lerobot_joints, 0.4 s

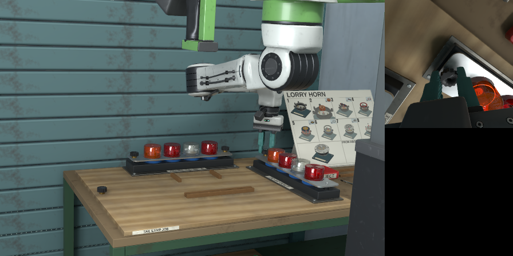R joints -14 78 92 79 -79 -86 -22, 801 -259 80, 0 0 -100, -69 -73 0, 26. Torso joints 483. Base. Camera -745 737 511, 89 -41 -20, -41 -91 5
{"j1.pos": -13.8, "j2.pos": 78.3, "j3.pos": 92.4, "j4.pos": 78.9, "j5.pos": -78.8, "j6.pos": -85.6, "j7.pos": -22.3, "grip.pos": 28, "t1.pos": 482.8, "forward.pos": 0.0, "left.pos": 0.0, "turn_left.pos": 0.0}

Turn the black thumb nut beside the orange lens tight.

{"j1.pos": -13.7, "j2.pos": 80.0, "j3.pos": 94.4, "j4.pos": 79.0, "j5.pos": -80.8, "j6.pos": -83.8, "j7.pos": 29.5, "grip.pos": 16, "t1.pos": 482.1, "forward.pos": 0.2, "left.pos": 0.0, "turn_left.pos": 0.0}
